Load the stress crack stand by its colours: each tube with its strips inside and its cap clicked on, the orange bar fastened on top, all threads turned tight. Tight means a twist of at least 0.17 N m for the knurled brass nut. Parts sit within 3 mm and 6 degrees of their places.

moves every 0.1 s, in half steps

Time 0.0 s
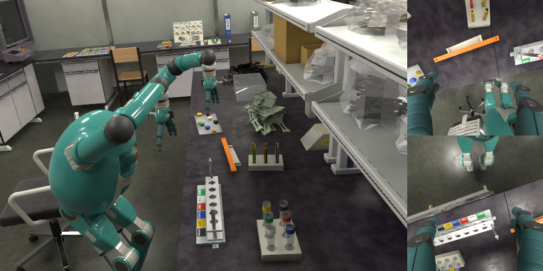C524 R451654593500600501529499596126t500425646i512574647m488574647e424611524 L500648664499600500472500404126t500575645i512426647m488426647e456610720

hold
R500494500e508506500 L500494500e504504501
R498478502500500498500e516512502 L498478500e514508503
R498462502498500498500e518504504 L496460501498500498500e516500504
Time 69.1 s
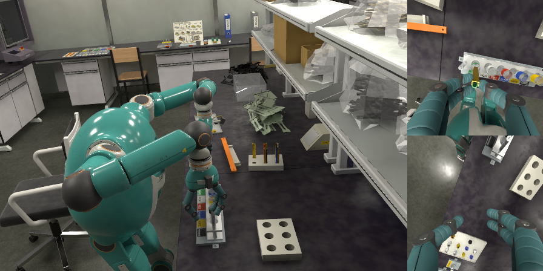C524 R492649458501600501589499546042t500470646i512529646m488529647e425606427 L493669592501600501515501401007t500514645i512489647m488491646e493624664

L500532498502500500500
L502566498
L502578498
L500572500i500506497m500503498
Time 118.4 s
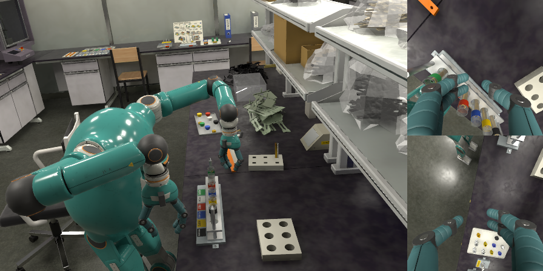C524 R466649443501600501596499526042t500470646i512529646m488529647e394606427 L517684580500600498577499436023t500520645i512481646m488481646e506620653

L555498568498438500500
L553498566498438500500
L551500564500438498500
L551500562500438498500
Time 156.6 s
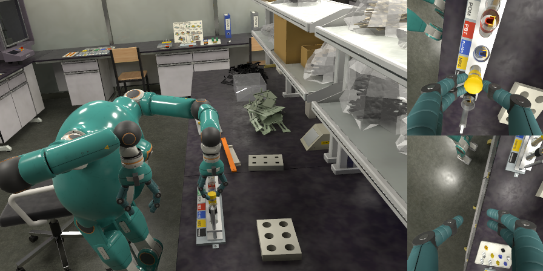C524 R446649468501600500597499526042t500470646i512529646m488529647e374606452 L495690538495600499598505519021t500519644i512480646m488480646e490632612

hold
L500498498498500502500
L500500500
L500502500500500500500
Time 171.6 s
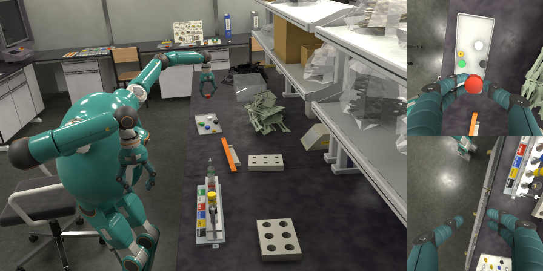C524 R439649496501600500597499526042t500470646i512529646m488529647e366606482 L495674785499600501598500519023t500520645i512480647m488479646e434607746

B513468500
B512470500
B510473500
B509477500
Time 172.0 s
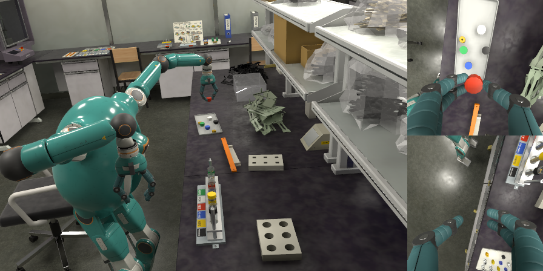C524 R440649482501600501597499526042t500470646i512529646m488529647e368606468 L496673772499600501598500519023t500520645i512480647m488479646e435607731

B507482500
B505486500
B503491500
hold
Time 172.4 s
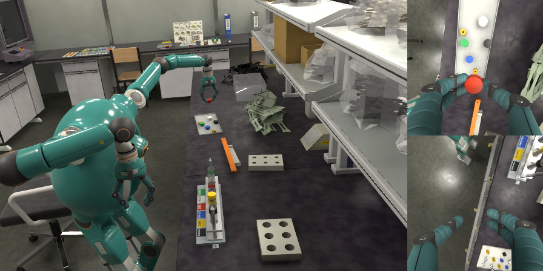C524 R440649476501600501597499526042t500470646i512529646m488529647e368606461 L497673766499600501598500519023t500520645i512480647m488479646e436607724

hold
hold
hold
Lt500487496
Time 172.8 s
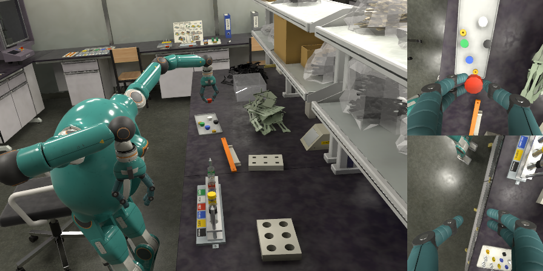C524 R440649477501600500597499526042t500470646i512529646m488529647e368606461 L497674767499600500598500519023t500520645i512480647m488479646e436607724

hold
hold
hold
L500500474
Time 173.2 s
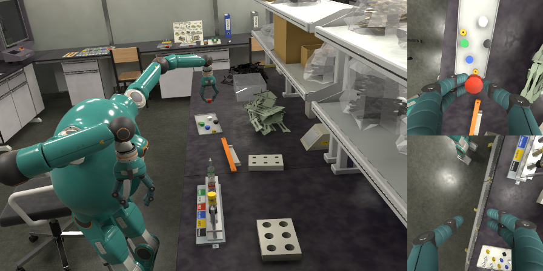C524 R440649476501600500597499526042t500470646i512529646m488529647e368606461 L497674766499600500598500519023t500520646i512480647m488479646e436607724

L499500444
L497500420
L498500402
L499500394
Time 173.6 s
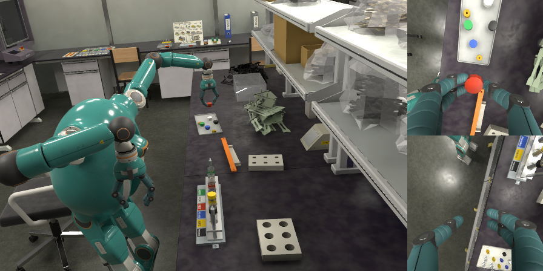C524 R440649476501600500597499526042t500470646i512529646m488529647e368606461 L496674747500600501598500519023t500520646i512480647m488479646e428600724

L499500392
L499502392
L497502392498500502500
L497502392
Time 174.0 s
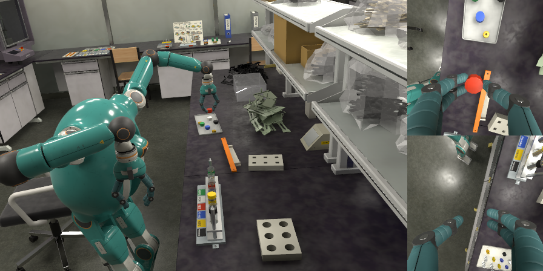C524 R440649476501600500597499526042t500470646i512529646m488529647e368606461 L496674723499600501598501519023t500520646i512480647m488479646e425597723

L499502394
L499502394
L499500392
L499500392
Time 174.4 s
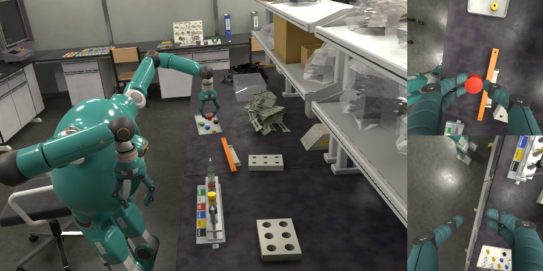C524 R440649476501600500597499526042t500470646i512529646m488529647e368606461 L496675699499600501598501519023t500520646i512480647m488479646e428598723

L499502394
L499502392
L499500392
L499500392
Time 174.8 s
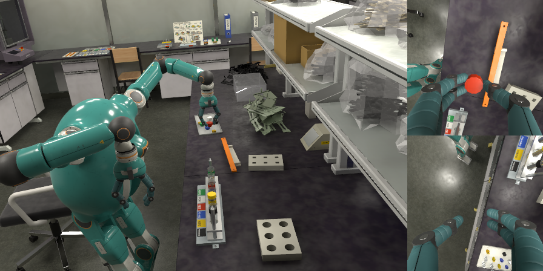C524 R440649476501600500597499526042t500470646i512529646m488529647e368606461 L495675675499600501598501519023t500520646i512480647m488479646e438606723

L499502394498500502500e573546480
L501502394
L501500392
L499504392
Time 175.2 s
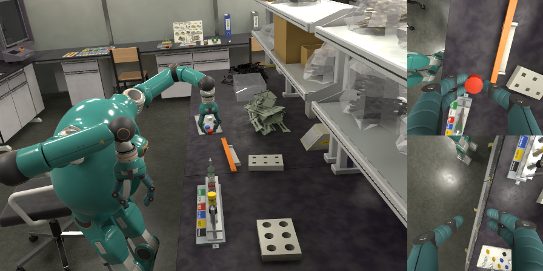C524 R440649476501600500597499526042t500470646i512529646m488529647e368606461 L495675651498600500598502519023t500520646i512480647m488479646e456617716

L499502394
L497502394
L499502392498500500500
L499504392
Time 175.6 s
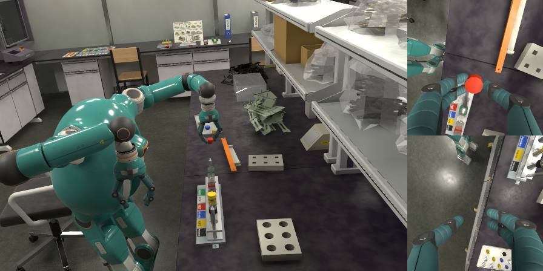C524 R440649476501600500597499526042t500470646i512529646m488529647e368606461 L495676627498600500598502519023t500520646i512480647m488479646e473625700

L499504392
L499504394
L499504392
L499506394
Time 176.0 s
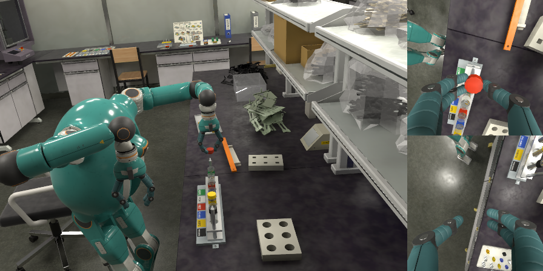C524 R440649476501600500597499526042t500470646i512529646m488529647e368606461 L495677603498600500598502519023t500520646i512480647m488479646e485630679

L497508392
L499508392498500500500
L499510394
L499514396
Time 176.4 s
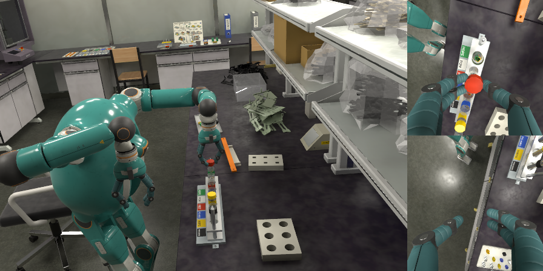C524 R440649476501600500597499526042t500470646i512529646m488529647e368606461 L495679580497600500598503519023t500520646i512480647m488479646e489632656

L498520402
L498526426
L498528454
L500520480
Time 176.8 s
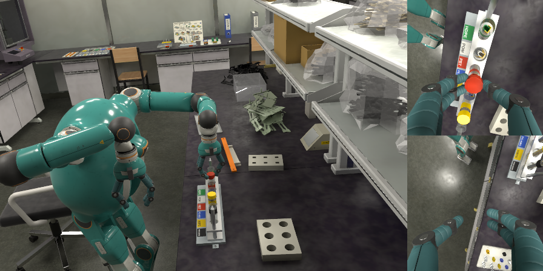C524 R440649476501600500597499526042t500470646i512529646m488529647e368606461 L495685565498600500598502519023t500520646i512480647m488479646e488634639

hold
hold
hold
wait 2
L500498500
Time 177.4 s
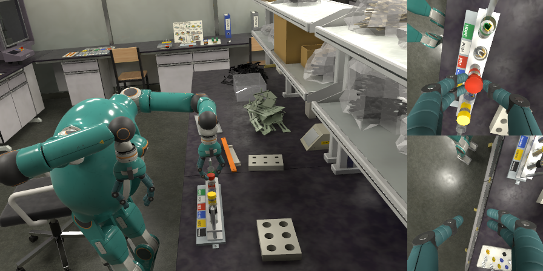C524 R440649476501600500597499526042t500470646i512529646m488529647e368606461 L495685565498600499598502519023t500520646i512480647m488479646e488634639

hold
hold
hold
L502504500502500502500t500481492i500516494m500516494
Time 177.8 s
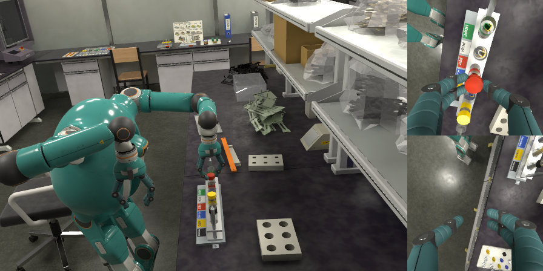C524 R440649476501600500597499526042t500470646i512529646m488529647e368606461 L495685565498600499598502519023t500520646i512480647m488479646e488634639

L502510498502500504500t500478490i500518493m500518493
L500514498
L498516500t500477490i500519493m500519493
L498518500
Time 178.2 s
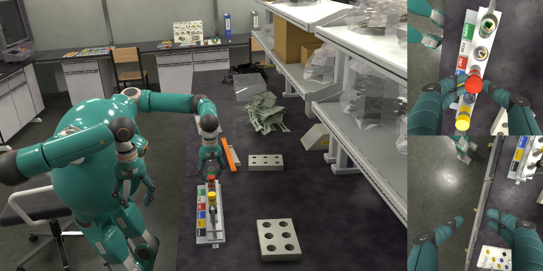C524 R440649476501600500597499526042t500470646i512529646m488529647e368606461 L495688565496600500598504519022t500519645i512480646m488480646e488636638

L500522500t500476489m500520492
L500526500
L500530500i500520493
L500530502t500475488i500520492m500519493
